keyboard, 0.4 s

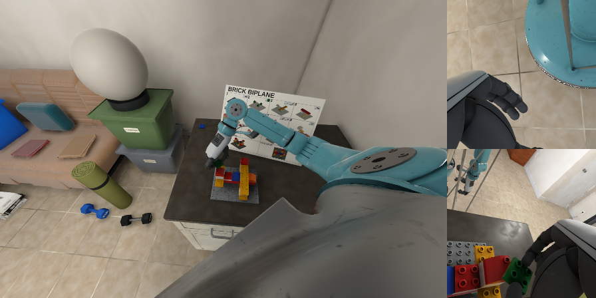R -23 474 338, 1 100 0, -76 1 -66, 16, tips 18 25 107, 17 67 108, 6 45 63. L -171 941 -325, 34 72 -60, 44 -69 -58, 52, tips 15 -13 124, 21 -80 125, 4 -80 125. Base. Head -34 49. Camera 1493, 0 75 66, 100 0 0

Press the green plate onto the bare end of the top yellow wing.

R> d38 r4 s34 e16 x15
